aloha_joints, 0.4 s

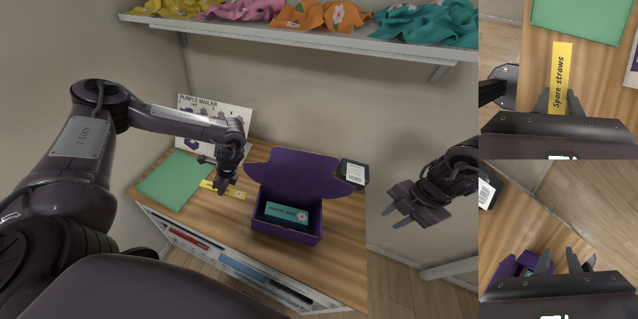R joints 112 44 -126 90 -69 16 1, 528 -281 218, 0 0 -100, -73 -69 0, 30. L joints 96 45 -117 103 -75 -6 63, 446 258 139, -2 17 -98, 100 10 0, 34. Torso joints 820. Base. Camera 128 34 730, 61 29 -74, 43 -90 0
[1.671, 0.780, -2.045, 1.799, -1.315, -0.104, 1.107, 0.31, 1.948, 0.764, -2.200, 1.573, -1.205, 0.271, 0.016, 0.27, 0.820, 0.000, 0.000, 0.000]

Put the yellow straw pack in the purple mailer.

[1.703, 0.471, -2.080, 1.727, -1.279, 0.006, 1.349, 0.28, 1.946, 0.764, -2.201, 1.574, -1.203, 0.269, 0.017, 0.27, 0.822, 0.000, 0.000, 0.000]
